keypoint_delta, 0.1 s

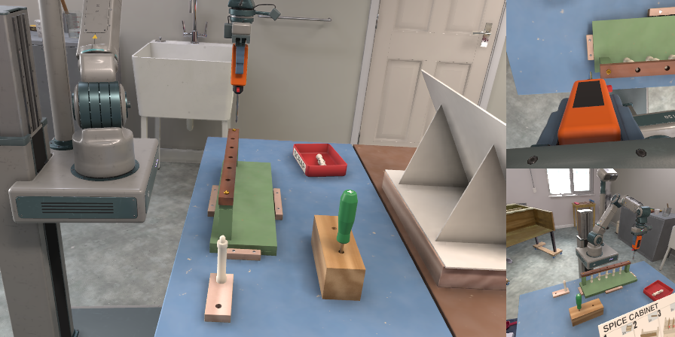R -22 267 1271, 0 100 -1, 2 -1 -100, 42. Base. Camera 563, 2 41 91, 100 -5 0

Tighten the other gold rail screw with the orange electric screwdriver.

R507546513489500489487500509 B500500500
